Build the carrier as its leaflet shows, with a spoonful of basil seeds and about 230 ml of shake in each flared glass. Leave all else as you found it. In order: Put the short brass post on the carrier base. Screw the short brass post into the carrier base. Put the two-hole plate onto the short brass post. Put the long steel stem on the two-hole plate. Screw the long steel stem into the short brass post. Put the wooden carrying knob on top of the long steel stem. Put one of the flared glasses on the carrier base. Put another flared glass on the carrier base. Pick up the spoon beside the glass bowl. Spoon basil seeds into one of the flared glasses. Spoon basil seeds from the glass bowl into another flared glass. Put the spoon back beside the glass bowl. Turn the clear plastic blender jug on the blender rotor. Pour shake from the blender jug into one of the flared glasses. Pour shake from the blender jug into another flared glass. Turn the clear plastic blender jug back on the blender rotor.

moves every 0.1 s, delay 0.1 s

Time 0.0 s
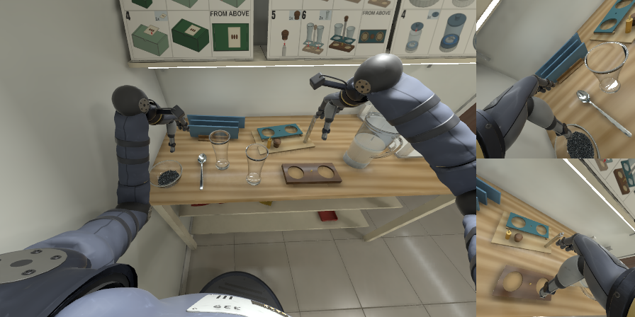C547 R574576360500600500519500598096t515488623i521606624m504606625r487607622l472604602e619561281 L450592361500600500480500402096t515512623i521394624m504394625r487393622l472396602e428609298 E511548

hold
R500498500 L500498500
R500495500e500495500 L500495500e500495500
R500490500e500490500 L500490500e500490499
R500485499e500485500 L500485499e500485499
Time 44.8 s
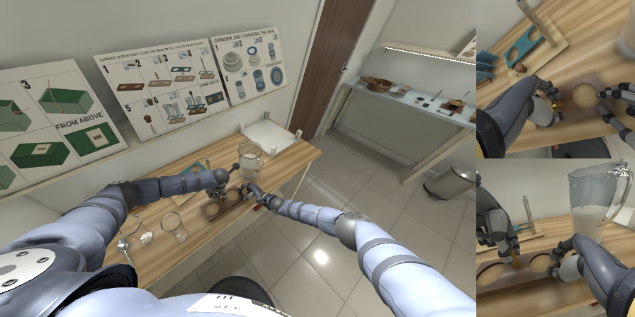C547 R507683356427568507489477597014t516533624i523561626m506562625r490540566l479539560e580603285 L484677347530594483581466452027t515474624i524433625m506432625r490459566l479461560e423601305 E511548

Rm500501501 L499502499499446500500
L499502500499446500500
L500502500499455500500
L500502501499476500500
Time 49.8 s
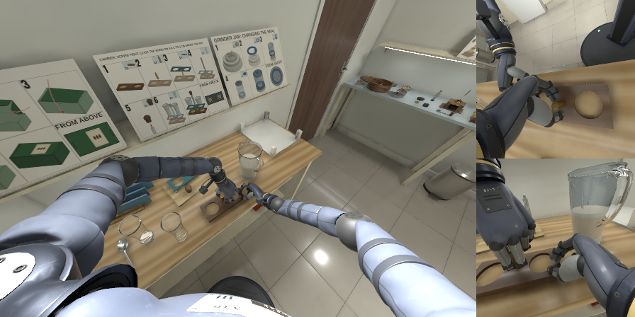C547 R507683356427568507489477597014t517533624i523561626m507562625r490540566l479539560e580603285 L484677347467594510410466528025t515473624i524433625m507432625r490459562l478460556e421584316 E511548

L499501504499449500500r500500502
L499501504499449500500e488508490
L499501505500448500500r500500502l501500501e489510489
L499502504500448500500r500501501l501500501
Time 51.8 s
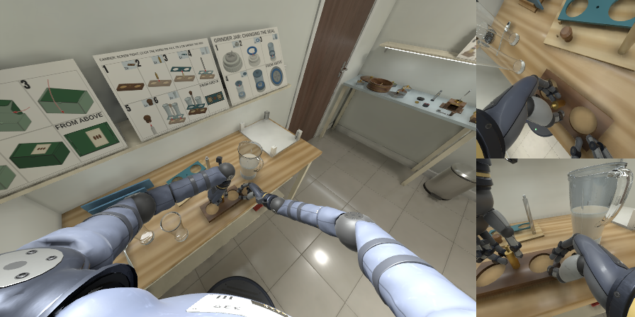C547 R507683356427568507489477597014t516533624i523561626m506561626r490540566l479539560e580603285 L484677347531594514585466540026t515474624i524432625m507432625r490460566l478461559e432609300 E511548

L499501503
Rm499500500
Rm499500500
Rm499500500
Rm500499500 L500501503
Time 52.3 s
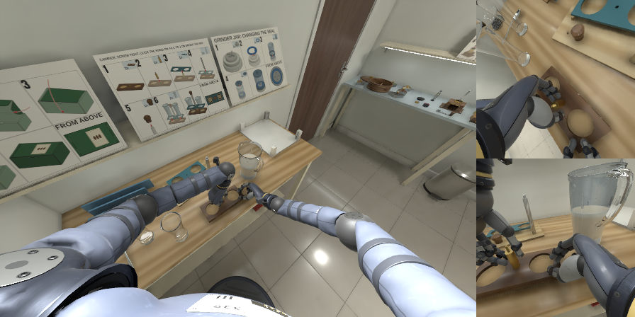C547 R507683356427568507489477597014t516533624i523561626m506562625r490540566l479539560e580603285 L484677347531594516584465542026t515474624i524432625m507432625r490460566l478461559e432609300 E511548

Rt488490500m500499500
hold
Rm500499500
hold
Li500499500
Lt500491500i500507500m500509500
Lt500490500i500510500m500510500
Lt500496500m500505500
Rt487490501 Lt500501500i500504500m500500499
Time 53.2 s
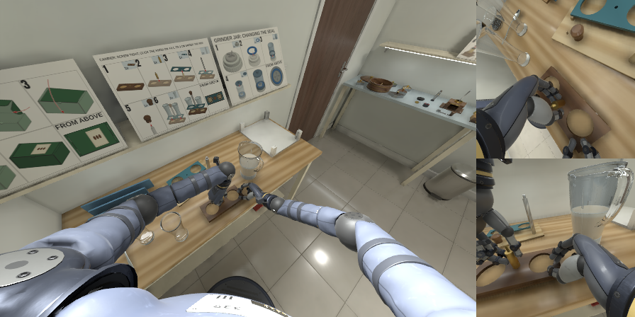C547 R507683356427568507489477597014t517533624i523561626m507562625r490540566l479539560e580603285 L484676347531594516584466542015t515468625i524439625m507437626r490460566l478461559e432609300 E511548

L501502503t500495499i499500500m499504499
Lt501488497i499502499m499506498r500499498l500499498
Lt501486496i499504498m499508497r500500497l501500497
Rm499498501 Lt501487496i499506498m500510496l501499497
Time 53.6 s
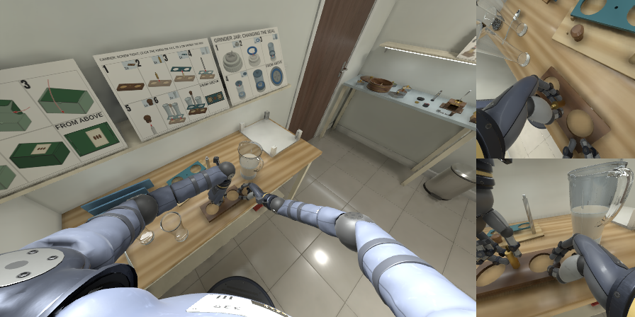C547 R507683356427568507489477597014t517533624i523561626m507562625r490540566l479539560e580603285 L484676347531594516584466542013t515467624i524440625m506437626r490460565l478461558e432609301 E511548

L500502503499514500500t501489496i499505498m500509496r500500497l501499498
L500502504500535500500r500500497l501499498
L500502505500549500500t500488496i499505498m500510496l500500498e484487507
L501501505500553500500i499504499m500509497r500500497l500500498e482485508
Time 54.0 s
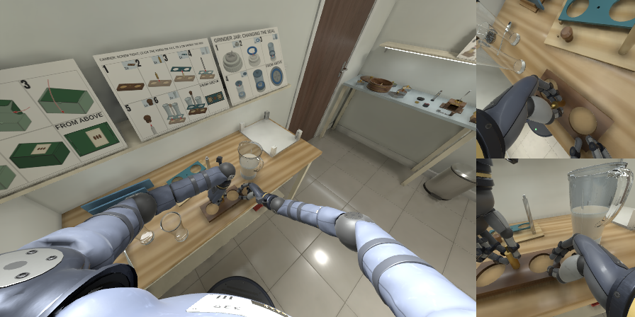C547 R507683356427568508489477597014t516532624i523561626m506561625r490540566l479539560e580603285 L484677347534594504593466512013t516467624i524440625m506438626r490460562l479460555e429606302 E511548

Rt487491501 L501501505500554500500t499489497l500500498e482485507
L502501505500554499500r500499497l500499498e482485506
L502501505500553499500r500499497l500499498e483485506
Rm500499500 L503501504500553500500e484486505
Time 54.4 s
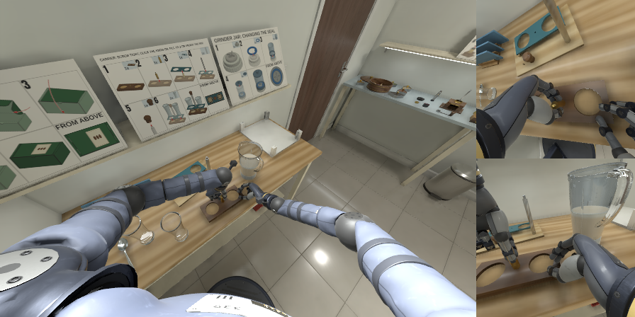C547 R507683356427568508489477597014t517533625i523561626m506561626r490540566l479539560e580603285 L484677348526594478573466441013t515467624i524440625m506438626r490459559l479459553e421600305 E511548

L503501504500554500500e486486505
L503501503500554499500r499499499l500499499e487485505
Rt487490500m499499500 L503501503500554499500
L503501502500553500500
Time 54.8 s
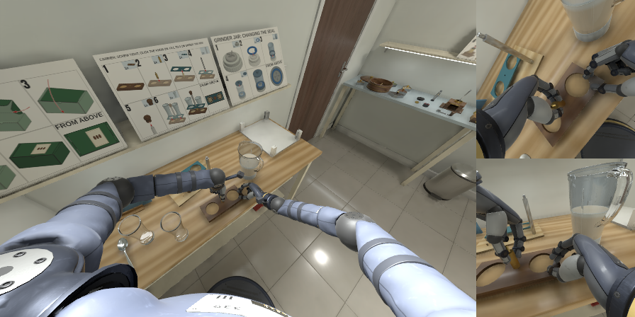C547 R507683356427568507489477597013t517533625i523561626m507561626r490540566l479539560e580603285 L484677348499594466499466406013t515467624i524441625m506438626r490458557l478458551e416594307 E511548

L503501501500553500500r500498499
L503501501499554500500e499484510
L502501501499553500500i499503499
L502502501500552500500
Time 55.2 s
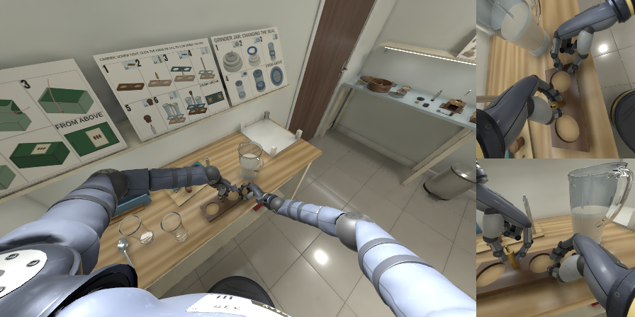C547 R507683356427568507489477597014t516533624i523561626m506561625r490540566l479539560e580603285 L484677347475594476432465435013t515467624i523441625m506438626r490457556l478458551e416587311 E511548

L501501500500551500500t500485496i499504499m500509496
Rm500499500 L501501500499551500500t500483495i499505499m500509496
L500502500499552500500t499483494m500510495
L500502500500553500500i499505498
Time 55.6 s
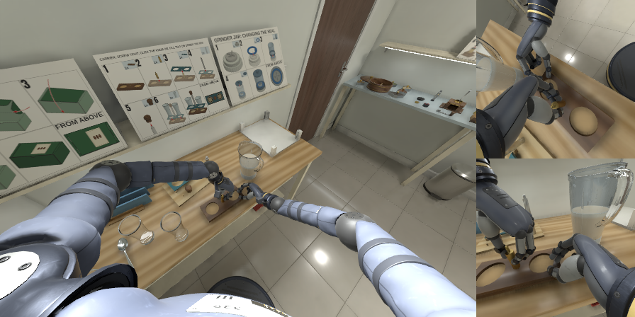C547 R507683356427568507489477597014t517533624i523561626m506561625r490540566l479539560e580603285 L484677347466594497407466491013t516467625i523441625m506438626r490457556l478458551e419585314 E511548

L500501501500544500500t499490497i500503499m500506497e512498506
L500501502499523500500t500499500i500500499m500501500
Lt500501500i500499500m500499500
Lt499503500i499497500m500497500
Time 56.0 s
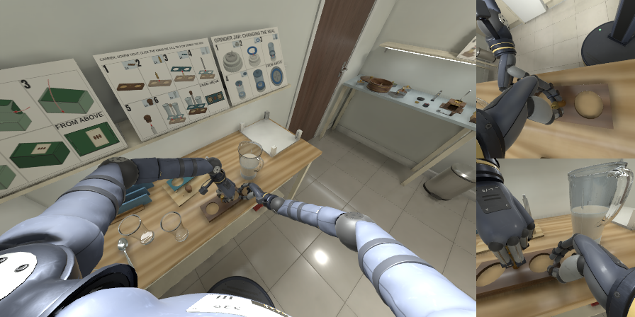C547 R507683356427568507489477597014t517533624i523561626m507562625r490540566l479539560e580603285 L484677347469594514413466537015t516469625i524440625m507438626r490457556l478458551e422585316 E511548

Lt499503500i499496500m500495500
Rm499499500 Lt499505500i500493500m500494500r500501502l500501501
Lr500502504l501502503
Lr500504505l501502506
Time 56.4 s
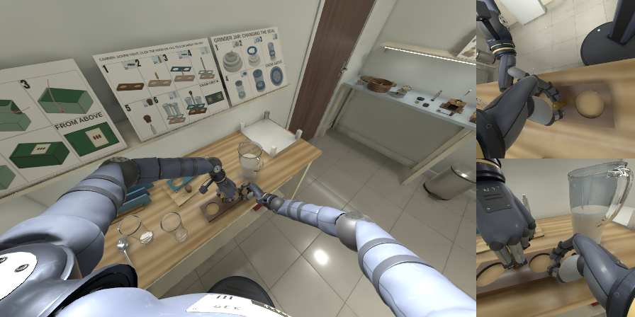C547 R507683356427568507489477597014t517533624i523561626m506562625r490540566l479539560e580603285 L484677347469594514413466537026t515474625i523433625m507432626r490458558l478459552e422585316 E511548

Rt487489500 Lr500502506l500501504
Lr500500504
L500502502500490500500r500499503l500500502
L500502503500469500500r500500502
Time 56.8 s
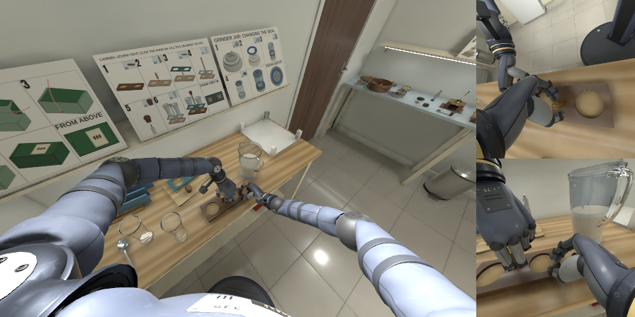C547 R507683356427568507489477597014t516532624i523561626m506561625r490540566l479539560e580603285 L484677347469594513413466535028t515475625i523432625m507432626r490460563l478460556e422585315 E511548

L500501505499453500500t500499500r500500502
Rt487490501 L500501505499449500500r500500502l500500502
L500501504500449500500e488508490
L499501504500449500500
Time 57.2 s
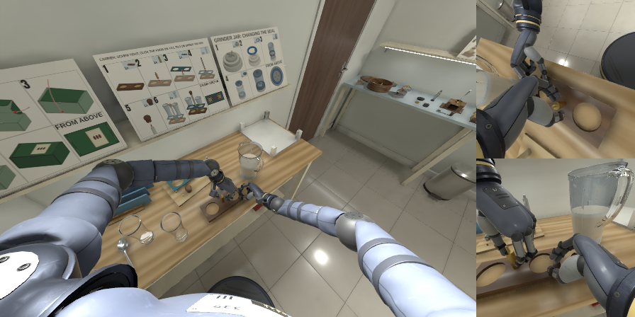C547 R507683356427568507489477597014t516532624i523561626m506561625r490540566l479539560e580603285 L484677348467594491410465474027t515474625i523432625m507432626r490460565l478460558e417587312 E511548

Rt487491501 L498502504500448500500l501501501
L498502504500447500500
L498502503500446499500
L498501503500446499500
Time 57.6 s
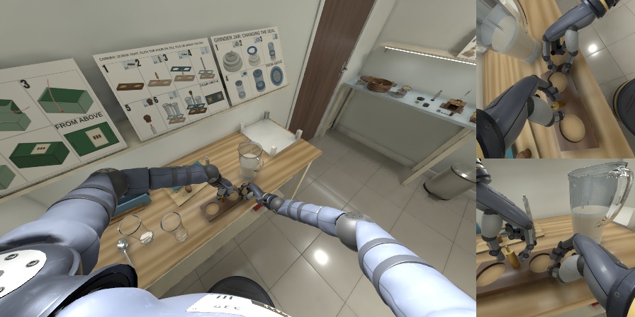C547 R507683356427568507489477597014t516533624i523561626m506562625r490540566l479539560e580603285 L484676348483594470454466418027t515474625i523432625m507432626r490459566l479461560e415592308 E511548

L498501503499446500500e506513493
L498502502499446500500
Rm500498501 L497502502499446500500
L498502501499447500500e514514495
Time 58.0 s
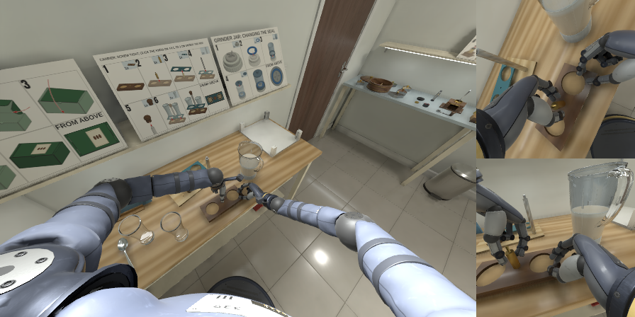C547 R507683356427568507489477597014t516533624i523561626m506562625r490540566l479539560e580603285 L484677348510594467527466410027t515474625i523432625m507432626r490459566l479461560e418599304 E511548

Rm500498500 L498502501499447500500
Rt487490500 L498502500499446501500
L498502499499446501500e518515495
L500502499500447500500
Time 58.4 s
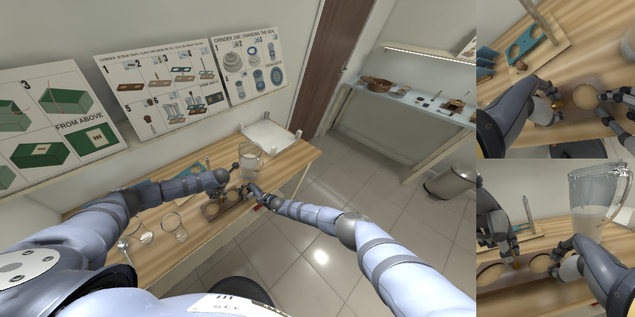C547 R507683356427568507489477597014t517533624i523561626m507561625r490540566l479539560e580603285 L484677348531594484584466457027t515474625i523432625m507432626r490459566l479461560e425605302 E511548

L500502499500447500500
L500501499499446500500e519512494
L500501499499453500500
L500502501500473500500
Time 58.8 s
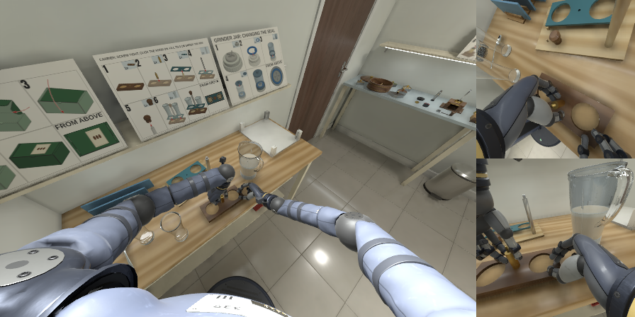C547 R507683356427568507489477597014t517532624i523561626m507561625r490540566l479539560e580603285 L484676347532594513587465536027t515474625i523432625m507432626r490459566l479461560e433610299 E511548

Rt487491501
hold
Rm499499500
L500501502499500500500t500493500i500504501m500506500
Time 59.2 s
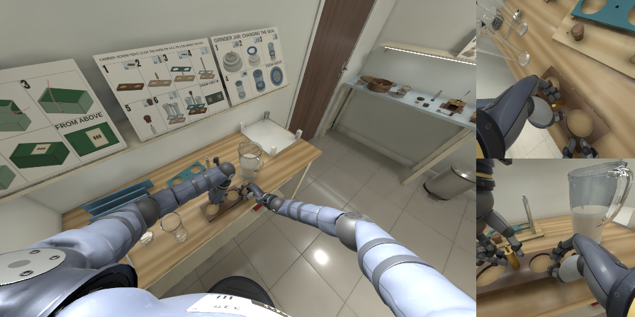C547 R507683356427568507489477597014t517533624i523561626m507562625r490540566l479539560e580603285 L484677347531594516584465542027t515474625i523432625m507432626r490460566l479461560e433611299 E511548

Rm499498500 Li500510501
Li500510500m500506499
Lt500494499m500506499
Li500503499m499503499
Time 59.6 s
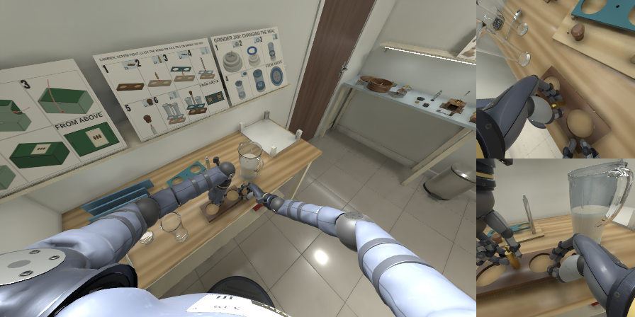C547 R507683356427568507489477597014t517533624i523561626m506562625r490540566l479539560e580603285 L484677347531594515584466543014t515468625i524439626m506438626r490460566l479461560e433611299 E511548

Lt501490497i499504498m499505498r500500498l500499498
L501501503t501486495i499506497m499506497r500500497l501500497
Lt501487496
Rt487490500 L500501503500507500500i499507498m500508497r500500497l501500497
L500501504500527500500r500500497
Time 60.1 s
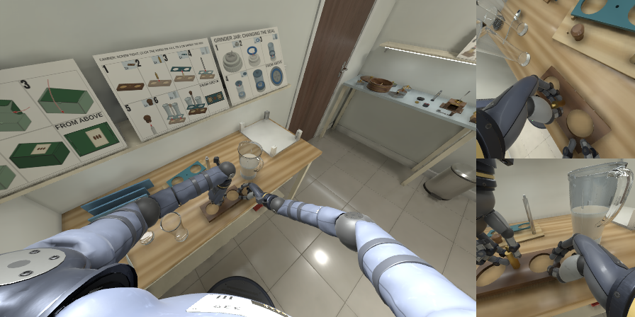C547 R507683356427568507489477597014t517533624i523561626m506562625r490540566l479539560e580603285 L484677347531594514586466539012t515466624i524440625m506437625r490460563l479461557e433611299 E511548

L500501505500545500500l500500498e483488507
L500501506500552499500t501487496i498508498m500509497r500500497l500500498e480485508
L501501506500554499500i498507498m500508497l500500498e480485507
L501501506501554500500t501486496i498507498m500509497r500499497l500499498e480486506
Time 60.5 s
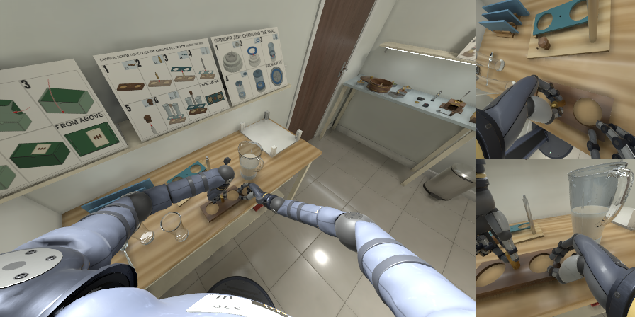C547 R507683356427568508489477597014t516532624i523561626m506561625r490540566l479539560e580603285 L484677347533594490590466473012t515466624i524440625m506438626r490460560l479461554e426606302 E511548

L502501505500554500500t501484494i498508497m500509496l500499498e481486505
L503501505500553499500t501483494m500509496r500499498e483485506
Rt487491501 L503501504500553499500t501487496i499506498m500507497e484484506
L503501504500554499500r499499498l500499499e486484506
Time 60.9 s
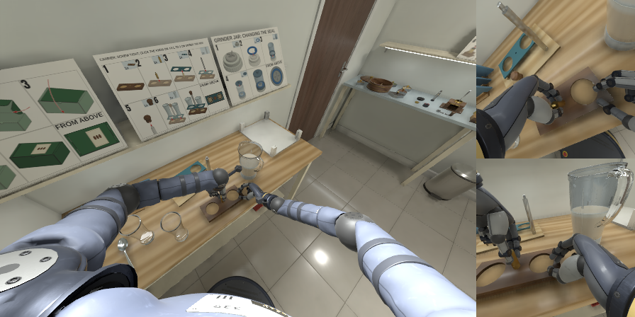C547 R507683356427568508489477597014t516532624i523561626m506561625r490540566l479539560e580603285 L484677348515594470543466416012t515467624i524441625m506438625r490459557l479460552e419599305 E511548

L504501503500554500500t502486496
L504501502500553500500t502487496r499499499
L503501502499553499500t502485495m500508497r500498499
L503501501499554499500t501487496m500507497e496484509
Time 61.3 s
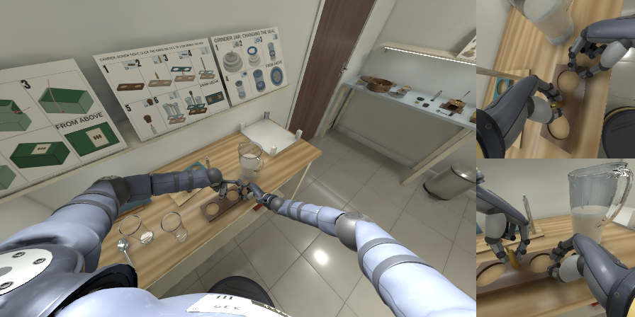C547 R507683356427568507489477597014t516533624i523561626m506562625r490540566l479539560e580603285 L484677348489594468470466411012t515467624i524441625m506438625r490458556l478459551e415593307 E511548

L503501501500554500500t501485495
L503501500500552500500t501487496
L502501500500551500500t501485495m500507497
L502501500500551500500t501483495i498507498m500508497
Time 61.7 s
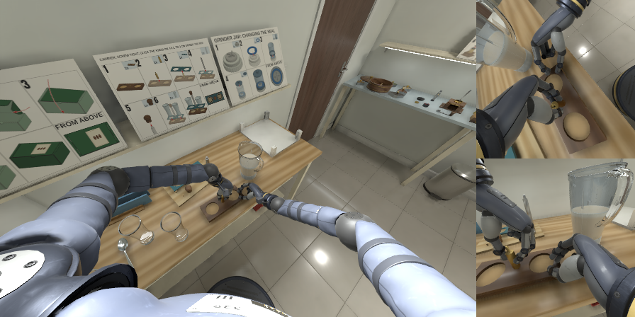C547 R507683356427568507489477597014t516533624i523561626m506562625r490540566l479539560e580603285 L484677347468594488412466466012t515467624i524441625m506439625r490457556l478459551e416588311 E511548

L501501500499552500500t502481494i498508498m500509497
L500501500499553500500
L500501500500550500500t501486495i499506498m500506497
L500501501500531500500t499495499i500502499m500502499e510498506
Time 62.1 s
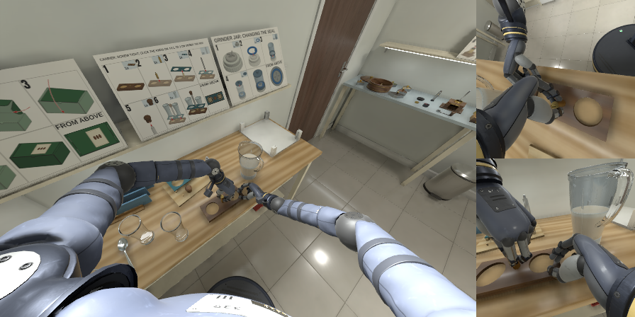C547 R507683356427568507489477597014t516533624i523561626m506562625r490540566l479539560e580603285 L484677347468594511410466528012t516467625i524440626m506439626r490457556l478459551e421587314 E511548

Rt488490500m500498500 L501501502499512501500t499501500i500499500m500499500
Lt499502500i500498500m500497500
Lt499503500i500497500m500495500
Lt499503500i500496500m500494500
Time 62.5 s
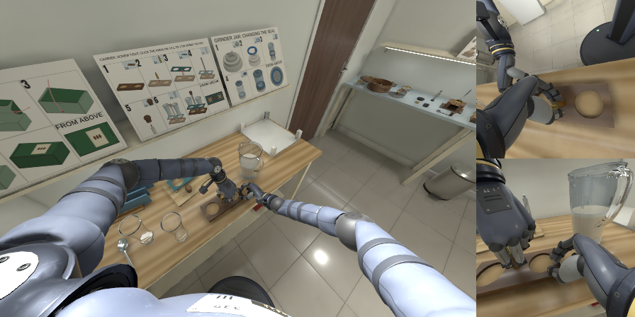C547 R507683356427568507489477597014t517532624i523561626m507561625r490540566l479539560e580603285 L485677347469594514414466537019t516471625i524438626m506436625r490457556l478459551e422586315 E511548

Lt499505499i500494500m500495500r500502504l500500503
Rt487491501 Lt499504499l500501503
Lt500502500r500502507l501502506
Lr500501504
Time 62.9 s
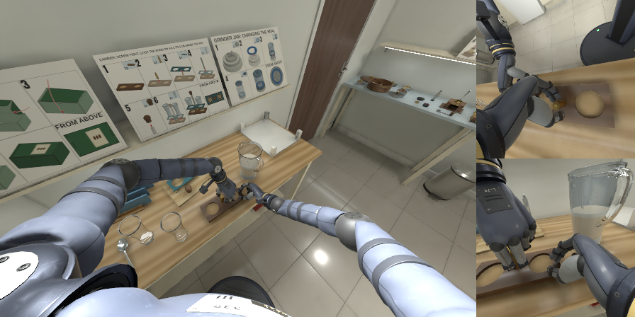C547 R507683356427568507489477597014t517532624i523561626m507561625r490540566l479539560e580603285 L484677347469594514414466537027t515475624i524432626m506432625r490459560l478460554e422586315 E511548

L499502502500496500500l500500503
Rm499498500 L499502503500477500500r500500502l500500502
L500501504500458500500r500500502l500500502
L499501505499450500500r500500502
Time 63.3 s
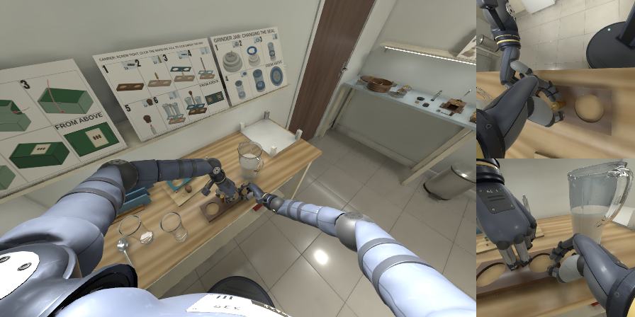C547 R507683356427568507489477597014t517533624i523561626m506561625r490540566l479539560e580603285 L484677347465594503407465508027t515475625i524432626m506432625r490459564l478460558e420587314 E511548

L499501505499449499500r500500502
L499502504500448500500
L500501504500448500500r500501501e493504494
L498501504500448500500
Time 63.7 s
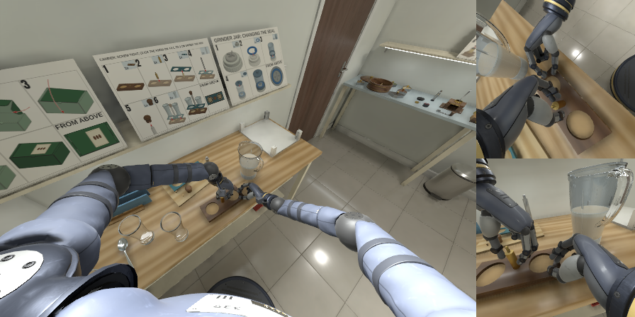C547 R507683356427568507489477597014t517533624i523561626m506561625r490540566l479539560e580603285 L484677347473594478427466441027t515475625i524432626m506432625r490459566l478461559e416588311 E511548

L498501504500447500500
L498502503500446500500
L498502503500446499500e504514493
L498502502499446499500
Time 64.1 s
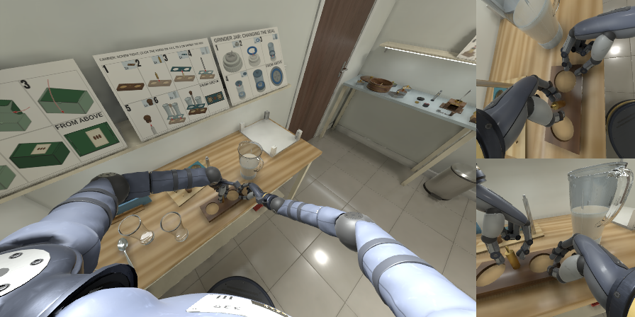C547 R507683356427568507489477597014t517533624i523561626m506561625r490540566l479539560e580603285 L484677348497594466491466406027t515475625i524432626m506432625r490460566l478461559e416594307 E511548

Rm499499500 L497501502499446500500
L497502501499446501500
L498502500499446500500e515514496
L498502500499446500500
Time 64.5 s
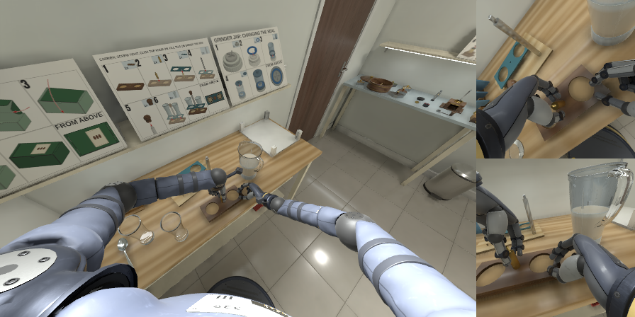C547 R507683356427568507489477597014t516533624i523561626m506562625r490540566l479539560e580603285 L484677348523594474561465429027t515475625i524432626m506432625r490460566l478461559e420600304 E511548

L498502500499446500500
L499502499499447500500
Rm500498500 L500502499499447500500e519513495
L500502499499446501500
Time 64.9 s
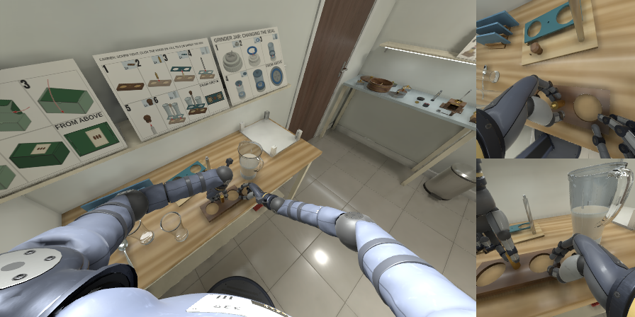C547 R507683356427568507489477597014t516533624i523561626m506562625r490540566l479539560e580603285 L484677347535594498594465495027t515475625i524432626m506432625r490460566l478461559e428607302 E511548

L501502500500448501500
L501502500500465500500
L500501501500486500500
L499501502499497500500
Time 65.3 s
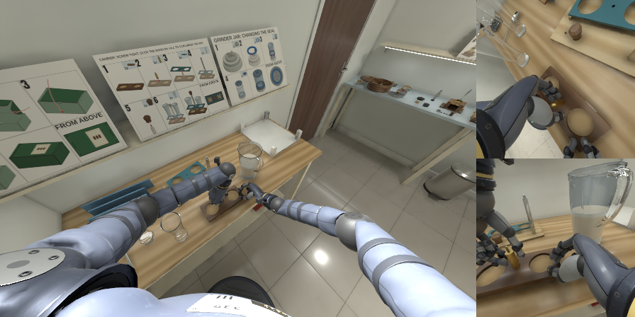C547 R507683356427568507489477597014t517533624i523561626m506562625r490540566l479539560e580603285 L484677347530594516584466542027t515475625i524432626m506432625r490460566l478461559e433611299 E511548

hold
Lt500495500i500503500m501502500
Lt500493500i500506500m501511500
Lt500493499
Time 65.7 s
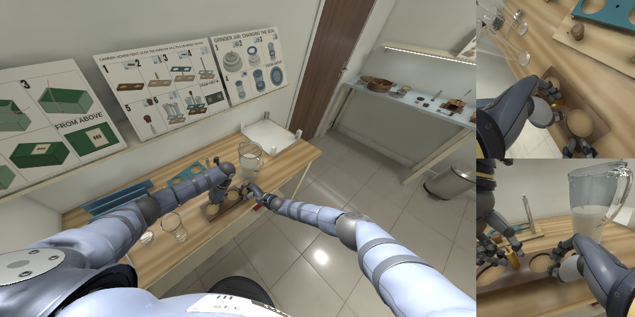C547 R507683356427568507489477597014t517533624i523561626m506562625r490540566l479539560e580603285 L484677347531594515584466543021t515471625i524435626m507435625r490460566l478461559e433611299 E511548

Lt500493500i500506500m500505500
Lt500498499i500502499
Lt500492497i499504498m499505497r500500499
L501502503500502500500t501487496i499505498m499508497r500500497l501500497
